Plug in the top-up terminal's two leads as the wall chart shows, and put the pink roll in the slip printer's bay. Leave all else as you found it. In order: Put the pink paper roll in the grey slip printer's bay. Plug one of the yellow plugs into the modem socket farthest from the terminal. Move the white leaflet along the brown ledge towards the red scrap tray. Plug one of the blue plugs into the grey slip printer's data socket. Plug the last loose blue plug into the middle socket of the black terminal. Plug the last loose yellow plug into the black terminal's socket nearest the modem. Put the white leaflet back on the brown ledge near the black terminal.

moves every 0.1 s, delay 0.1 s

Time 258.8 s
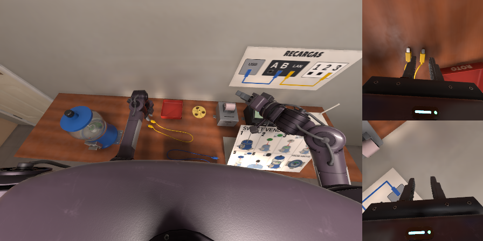C561 R560603341463539584422437495034e597601212 L441676352500600499535501594028e439618262

hold
hold
R499499500 L499499499
hold
R499499499
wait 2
L499507499
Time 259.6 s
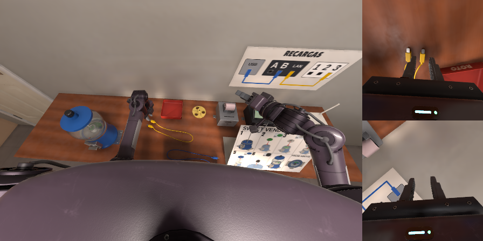C561 R560603341463539584422437495034e597601213 L441676352500600500535500594028e439618262

L499516499
L499521499
L499522500
L500519500
L500513499
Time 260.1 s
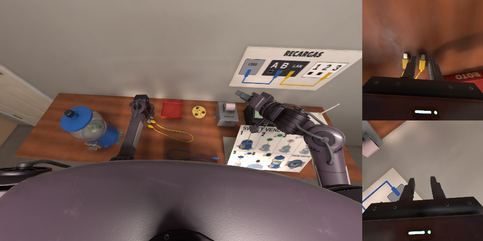C561 R560603341463539584422437495034e597601213 L441686352500600499535501594028e440618263

L499507499
hold
hold
L500499499500500499472
hold
hold
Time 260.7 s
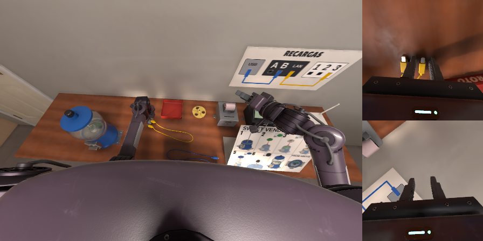C561 R560603341463539584422437495034e597601213 L441689353500600500535500594028e440618263

hold
hold
hold
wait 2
R501499498498502505500 L499488499
R502499498495505511500 L499474499501500500500
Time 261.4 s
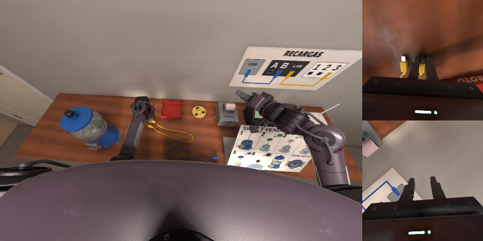C561 R560603341463539584422437495034e597601213 L441689352501600500535500594013e440618263

R504499497492508516500 L499460500504500500500
R506499496491510521500 L500450501508500500500
R507499496490511524500 L500443502513500499500
R507499496488512526500 L500438503517500498500
R507499497488513526500 L500436504519500499500
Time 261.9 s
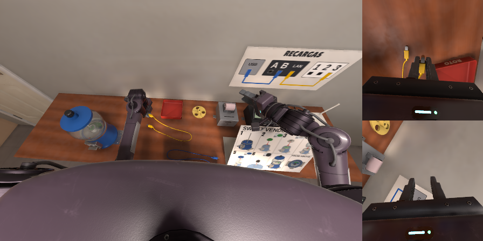C561 R563603340462539584449416517034e594603212 L441666353501599513535488593013e439620256

R507500497488513526500 L500436505521500500500
R508500496488513526500 L498436506522502502500
R507499496488512527500 L497435505523504505500
R507499497489512527500e492507505 L497434505525506510500
R507499497488513526500e492507505 L498435505527509514500
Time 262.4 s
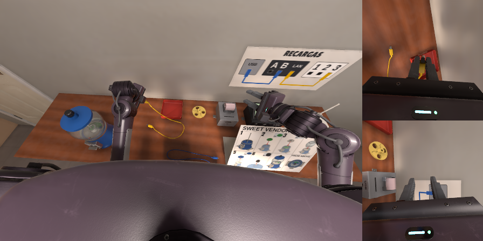C561 R567603339463540584503410544034e590606213 L441630356500586550539454580013e436621247

R507499496488513526500 L498439505526512515500
R507499496488512526500 L498443505525513516500e448485494
R508499497488512526500 L500447504525514517500e448482494
R507499497488513527500 L502448502524516517500e463484491
R508500496488513527500 L502448502523516516500e483492488
